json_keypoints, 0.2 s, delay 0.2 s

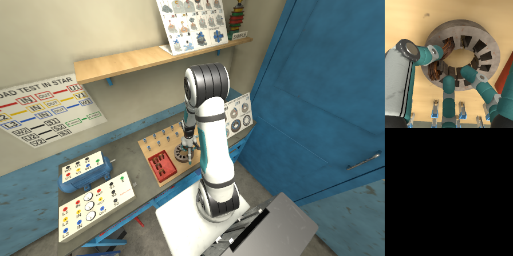R 433 -114 106, 0 1 -100, 73 68 1, 35, tips 0 -26 147, 113 -36 129, 15 21 147, -15 21 146, -112 -37 129. Base. Camera 6 142 886, 55 -37 -75, -56 -83 0
{"arm": {"points": [432.3, -115.3, 225.7, 412.6, -133.2, 105.5, 452.8, -95.6, 105.9], "thumb": [0.0, -25.7, 147.0], "index": [113.0, -36.3, 128.9], "middle": [14.7, 20.7, 146.8], "ring": [-15.0, 20.6, 146.2], "little": [-112.5, -36.8, 129.5]}, "base": [0.0, 0.0, 0.000]}

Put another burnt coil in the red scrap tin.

{"arm": {"points": [429.3, -125.0, 219.1, 409.6, -144.8, 99.2, 448.4, -105.1, 99.1], "thumb": [0.0, -25.7, 147.1], "index": [112.2, -36.2, 129.5], "middle": [15.5, 21.6, 146.5], "ring": [-15.8, 21.0, 146.7], "little": [-112.4, -36.8, 129.6]}}
